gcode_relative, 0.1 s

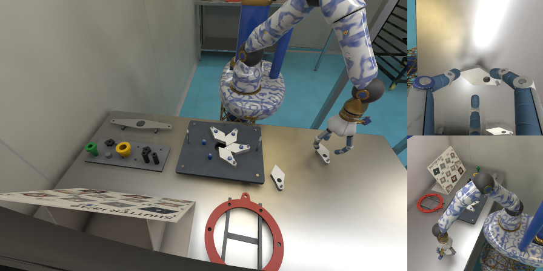R 371 333 50, 0 0 -100, 98 -21 0, 63, tips 0 -40 147, 34 19 147, -34 20 147. Base. Camera 920 -62 620, -67 -12 -73, -17 99 -1

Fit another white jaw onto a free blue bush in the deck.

G91 G1 X-0.5 Y-0.1 Z-8.1 A0.0 B0.0 C-0.5 S63.3
